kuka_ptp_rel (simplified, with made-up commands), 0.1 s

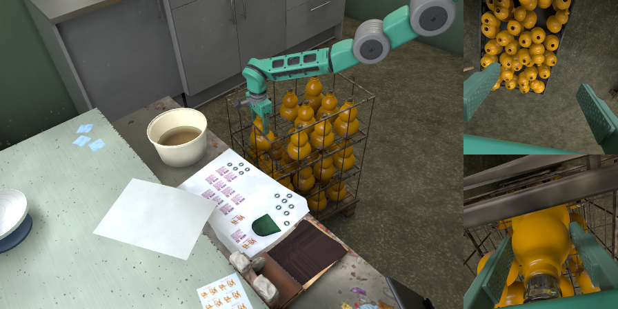R joints 54 8 34 34 153 90 108, 300 -650 616, -1 0 -100, -15 -99 0, 71. L joints 32 -37 85 64 121 146 89, 350 455 899, 0 0 -100, 0 -100 0, 104. Torso joints 263. Base. Camera 977 245 1536, -37 -63 -68, -80 59 -11

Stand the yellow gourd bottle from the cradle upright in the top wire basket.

R: PTP_REL {A1 0.03, A2 0.16, A3 -0.34, A4 -0.18, A5 0.17, A6 -0.43, A7 0.14}
R: GRIP(61.8)
L: PTP_REL {A1 0.05, A2 -0.01, A3 0.03, A4 -0.02, A5 -0.02, A6 0.01, A7 -0.06}
